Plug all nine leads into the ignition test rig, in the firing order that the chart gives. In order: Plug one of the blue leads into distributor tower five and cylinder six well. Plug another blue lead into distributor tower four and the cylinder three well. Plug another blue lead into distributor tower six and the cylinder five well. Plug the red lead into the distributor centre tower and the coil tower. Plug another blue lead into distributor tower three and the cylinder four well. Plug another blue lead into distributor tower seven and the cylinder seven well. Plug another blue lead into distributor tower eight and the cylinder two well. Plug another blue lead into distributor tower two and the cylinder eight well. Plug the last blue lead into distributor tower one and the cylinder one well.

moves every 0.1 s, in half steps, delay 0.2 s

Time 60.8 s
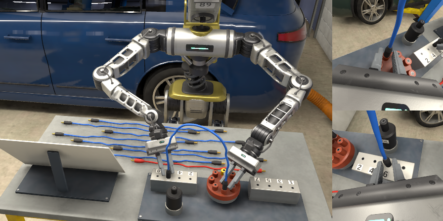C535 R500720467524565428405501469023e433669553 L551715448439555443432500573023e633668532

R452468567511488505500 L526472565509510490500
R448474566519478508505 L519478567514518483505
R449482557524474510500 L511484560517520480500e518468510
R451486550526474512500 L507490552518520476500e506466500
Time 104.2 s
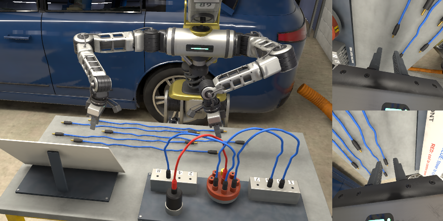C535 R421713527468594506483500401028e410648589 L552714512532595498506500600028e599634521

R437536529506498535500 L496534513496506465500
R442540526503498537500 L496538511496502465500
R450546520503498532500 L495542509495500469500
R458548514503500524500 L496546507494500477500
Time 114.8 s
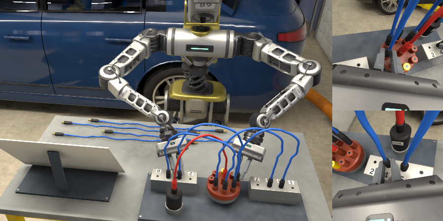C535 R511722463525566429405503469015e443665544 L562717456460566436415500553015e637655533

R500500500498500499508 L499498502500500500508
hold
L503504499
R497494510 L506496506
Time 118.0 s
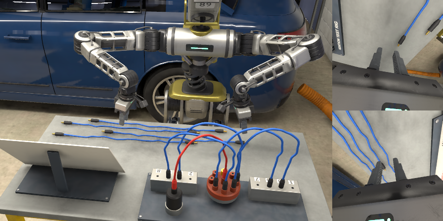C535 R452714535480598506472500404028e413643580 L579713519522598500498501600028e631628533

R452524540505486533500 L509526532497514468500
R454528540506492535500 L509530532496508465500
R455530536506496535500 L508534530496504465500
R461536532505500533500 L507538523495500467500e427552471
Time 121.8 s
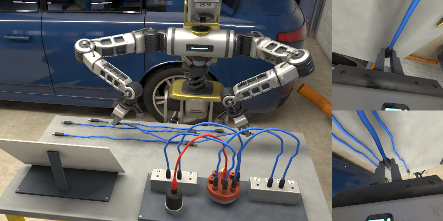C535 R444723546460590517460500408015e412651580 L587723526543590507484500599015e627639528

R551468478486526477500e500482500 L509468484494476525500
R553468477486524477500 L508470481492474525500
R556472475484524476500 L506472481490474526500
R559474472482524478500 L506472481490476526500
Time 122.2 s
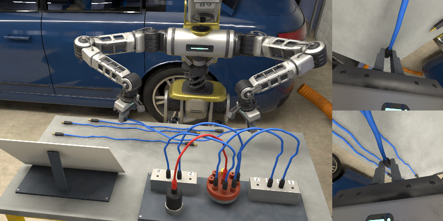C535 R454715541480597514444500417015e412648580 L589716523522597508466500594015e641636539

R561472471482524478500 L507474479488476526500
R562474469482524478500 L505476476487474523500
R563476467481524480500 L503478476487474523500
R563478465479526481500 L501478475485476522500
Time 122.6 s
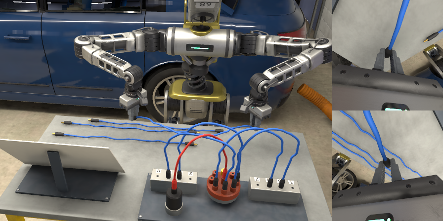C535 R466710536496600504431500427015e413648579 L590711519505600503451500587015e650638547

R564478463478526483500 L502480473483474522500
R564480463478524483500e515490473 L503482471483474522500
R562482461476524484500 L501484469483476522500
R563482459476524484500 L501486469481476521500
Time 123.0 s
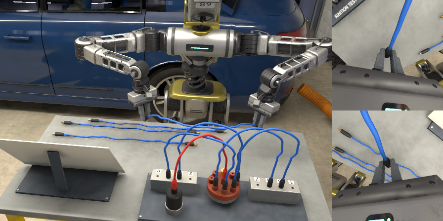C535 R480705528509599489419500442015e414647575 L591706514489599490435500576015e657641556

R561484458475524486500 L504486468480474519500
R558486455474524488500 L505488464478474518500
R559486451473522487500 L504490459476478518500
R560486447471518487500 L507492456473482519500
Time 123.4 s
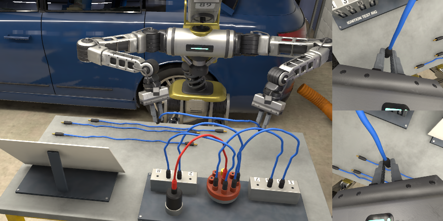C535 R493702519515594469409500458015e419646567 L591703507478594473422500563015e661645564

R560488441466512487500e535506454 L510492449471488520500
R560490435464506487500 L509496444471494520500
R562494427466502489500 L504500439469498520500
R566498422468500490500 L497502436471498518500
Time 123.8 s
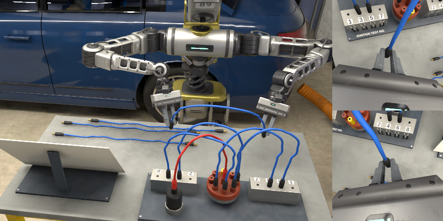C535 R508699505519581444405501468015e428648555 L593702495468580450415499553015e664648571

R569502419475500492500 L492506432479500514500
R567506418483500495500 L486512431487500509500
R564510415e569510452 L480516429492500504500e473486437
R560516414e574506456 L474518427e462484426
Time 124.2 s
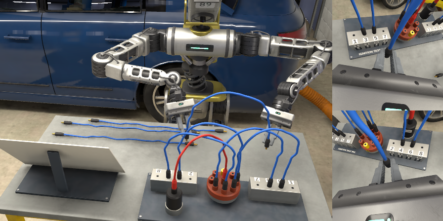C535 R521699491523569431405501469015e436652547 L592703482461568438415499553015e663649569

R556522413e574510462 L471524426e457488424
R552528413e575518469 L468532427
R541532423e566516476 L468534434
R528532435 L471532445
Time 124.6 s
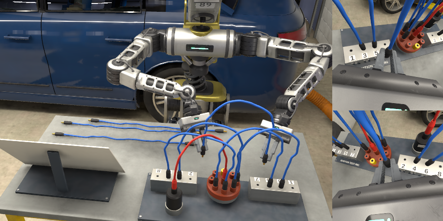C535 R535703470524567430405501469015e457656536 L586708464460566437415499553015e653646550

R517526453 L478526462
R509520469 L485520474
R503512484 L493510487
hold
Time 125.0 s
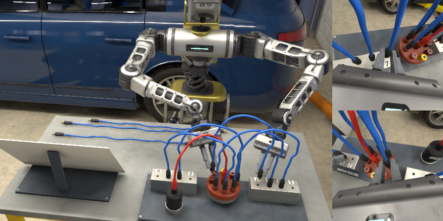C535 R540709460524567430405501469015e465659534 L581714456460566437415499553015e646648542

hold
hold
hold
hold
hold
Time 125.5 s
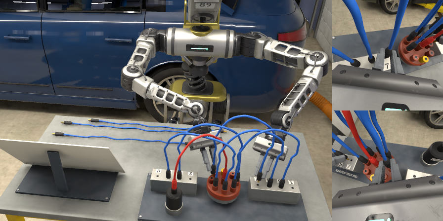C535 R540710458524567430405501468015e466660533 L581715455460566437415499553015e645649540

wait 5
R497506501 L500508500494500505500
R497512501 L500516500489500509500
R497518501 L502522501490500505500
R500520500498502499500 L500520500
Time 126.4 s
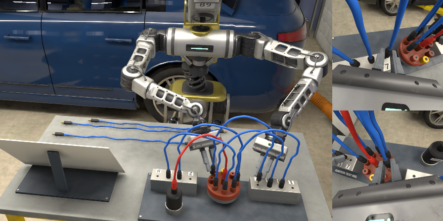C535 R540711459524567430405501469015e466660534 L581716455459564435415499553015e645650541

R498522499 L500520500
R500524500 L500522500
R500532500 L500528500502500501500
R498536499504500501500 L500534500
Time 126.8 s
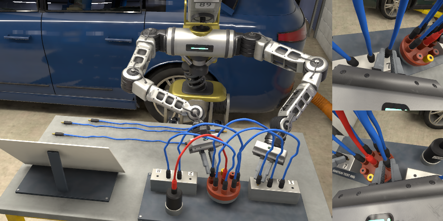C535 R540713459524565428405501469015e466662534 L581719455458560432415500553015e646656542

R498534499 L500534500
R498540499 L500540500
R498536499 L500536500
R498532499
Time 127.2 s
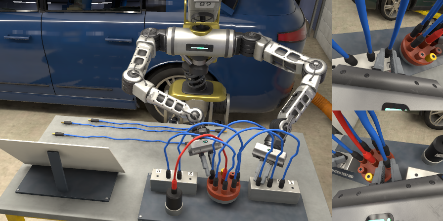C535 R540717459524565428405501469015e467665534 L581722455457559432415500553016e646659542

R498524499 L500524500
R498514499 L500516500
R498506499e501488498 L498506499
R498498499 L498498499
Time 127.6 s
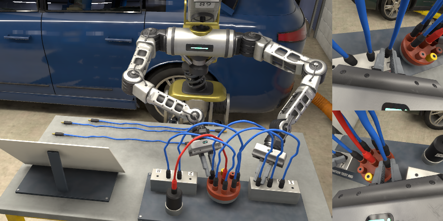C535 R540717459524565428405501469015e467665534 L581722455457559432415500553015e646659542

R498496499
hold
hold
hold
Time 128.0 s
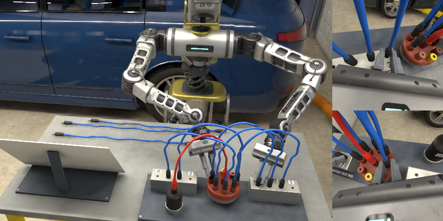C535 R540717459524567429405501469015e467664534 L581722455458561433415499553015e646657542

R498498499500500500510 L500498500500500500510
R498498499500500500508 L500500500500500500508
R499502502
R499500504 L501502503
R492490519 L507490517
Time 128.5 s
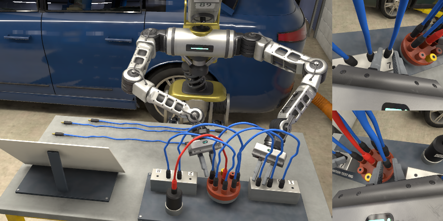C535 R540716458524567429405501469023e467663534 L581721455458561433415499553023e646657541

R481476534 L513476533
R466466550 L513468546e530478532
R450466560502496501500 L506466554503504499500e529474534
R435472568510488503500 L496472560508512494500
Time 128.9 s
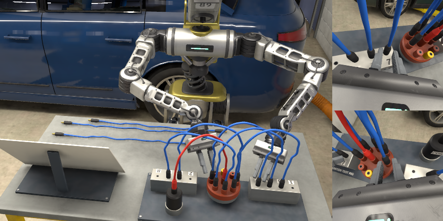C535 R537713464524567429405501469023e459661536 L583718459458561433415499553023e651655546

R424476571517482507505 L487476561514520490505
R419482567520476508500e414452547 L482482559517524486500
R418488563524474512500 L477486554519526485500
R415492559525474514500 L473490552520528481500e494480494
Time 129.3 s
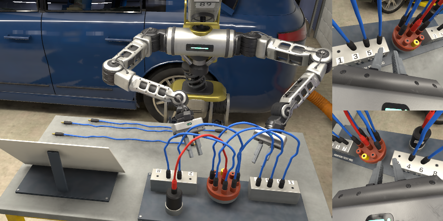C535 R524707476527571435407501462028e445656541 L582713471455566440419500559028e654649551

R412494561527472515500 L469492551519530479500e488486486
R408498560526472517500 L468494551519528479500
R404498558524474518500 L466494550517526480500
R400502559524474518500 L464498549515526478500
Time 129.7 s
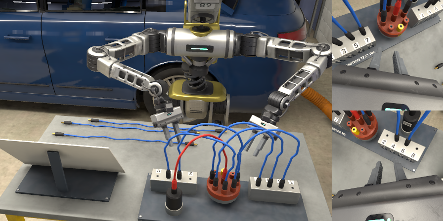C535 R504705491530585457418500443028e427646556 L576710483455581462435500576028e652643549

R398504559522474517500e461488557 L464498548515526478500
R397506556519474519500 L462500547513526477500
R397506554519476520500 L461504546511524478500
R396508554518476522500 L459504544511524478500
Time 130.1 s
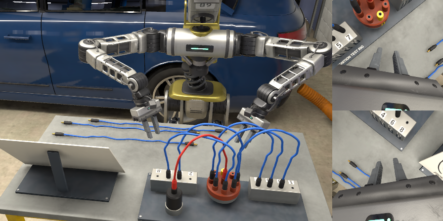C535 R485705502526593474428500430028e420645566 L569709493462590478448500586028e647640544

R394510553518476522500 L460504542512524476500
R392512550518476522500 L460506542510524476500
R393512549516476524500 L458508541507526477500
R393512549513476525500 L458508539505526476500
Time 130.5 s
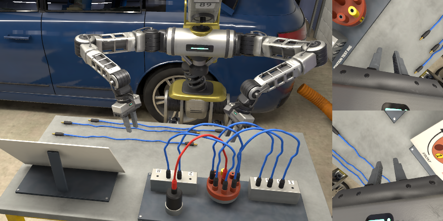C535 R460707515512599492444500417028e413646580 L559710503478597493467500594028e633634533

R393514549513474525500e488502546 L458510539506524475500e419482464
R391516548513474525500 L459512538504524474500e413482469
R392518546511476526500 L460514536502526473500e410486474
R392518544508476528500 L460514536502526473500e406490479
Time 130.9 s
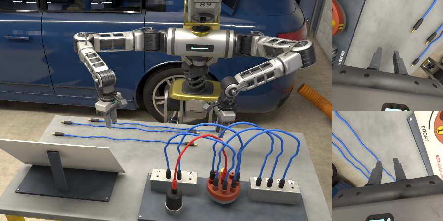C535 R440709524498600501458500409028e410647588 L551712511493600499483500599028e621632527

R395518543508474530500 L460514536500526473500e405498483
R395522541508474530500 L460518534498526472500e403504489
R395524541507478531500 L461520532498524472500e399506496
R396526539506482533500 L461524532497518470500
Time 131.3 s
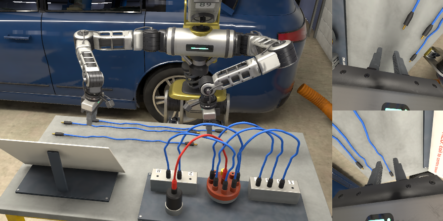C535 R414713534475597505478500402028e408650601 L541715520516599499505500600028e595630522

R396530537506488535500 L461526530495512467500
R399534536503494539500 L464530529494506465500
R406538532503498539500 L465534525494502467500e399548521
R421540526503500532500 L471540520494500473500e423564518
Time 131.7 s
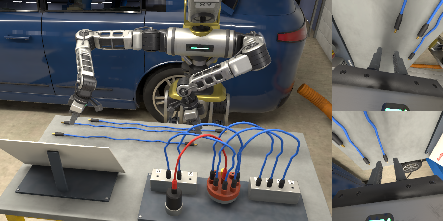C535 R392720543451587506489500401028e408653609 L533720526538592494517500599028e571635524

R438542518501500523500 L479542514496500480500e445570514
R461538511500500513500 L487538509497500489500e475560507
R482532505 L494530505e494550498
R494518500 L497518501
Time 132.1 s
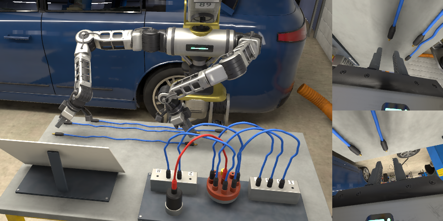C535 R377727547435576507490500401028e408654608 L528728530554584491517500598028e560645526

hold
hold
hold
R502512501 L503512499
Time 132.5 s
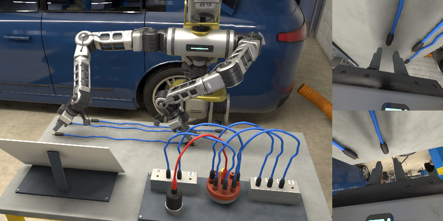C535 R374732548434574507490500401028e408654606 L527732530555583490517500598028e559652526

R502526501 L503526499
R502534501 L502534501502502501500e504534499
R502534501 L500536500e506542500
R501530503 L501530498500500500500e501534503
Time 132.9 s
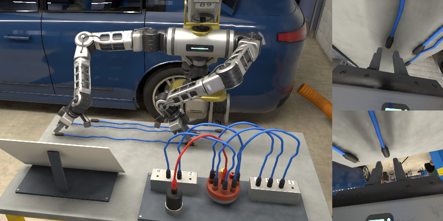C535 R375736548434575506490500401028e408654604 L527736530555583490518500598028e559656526

R500522500 L500522500
R500514500 L499514502
R501508498 L499508502
L500504500
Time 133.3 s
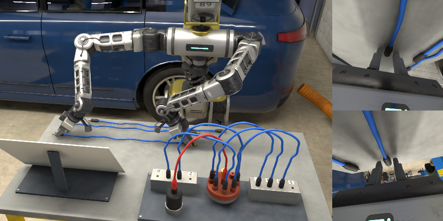C535 R375741548434574507490500401028e408655601 L527741530555583490518500598028e559661527

hold
hold
R499500502500500500472 L500500500500500500472
hold
R500500500
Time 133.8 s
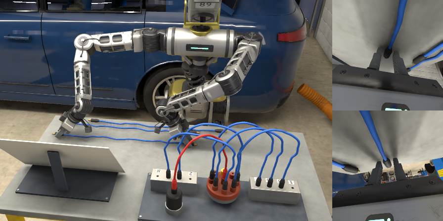C535 R375742548434575507490500401028e408655600 L527742530555583490518500598028e559661527

hold
hold
hold
R510480495501502498500 L506480495501498503500
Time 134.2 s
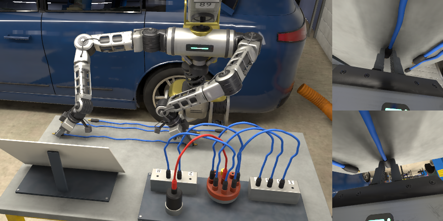C535 R375742548434575507490500401015e408655600 L527742530555583490518500598015e559661527

R520460489499506496500 L511458491501494504500
R532448485497514489500 L517446486503486511500
R540446485498522480500 L521446486503480518500
R545450484497524476500 L523450486501476523500
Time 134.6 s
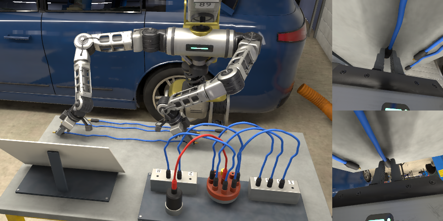C535 R378736547436576508487500401016e408654602 L529736529553584492515500599015e565656524

R547456483494526473500 L523456488502476528500
R551460484492526472500 L523460488502476528500e584468484
R553462483492526472500 L523460488500476527500e585468491
R558464482489526474500 L524462489497476529500
